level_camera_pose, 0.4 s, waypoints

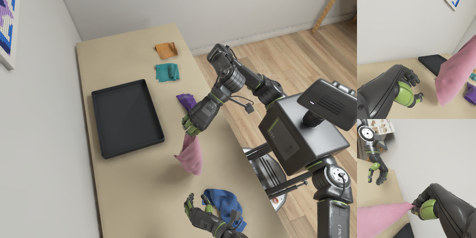R 51 671 357, -42 91 -6, -48 -27 -83, 0, tips 13 39 125, 20 51 126, 4 49 125, -13 47 122, -27 49 110. L 78 870 178, -4 60 80, 100 8 0, 26, tips 15 -26 125, 21 -67 125, 4 -67 125, -12 -68 121, -28 -70 110. Base. Camera 1835, 0 85 52, 100 0 0
R513668339458591494452473417000t500500500i500500500m500500500r500500500l500500500 L519717294496560580600508500026t500500500i500500500m500500500r500500500l500500500 B500500500

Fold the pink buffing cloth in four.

R515668341461591484474472407000t504520493i499488496m501496499l500501500 L518717296504561579599508489026r500499500
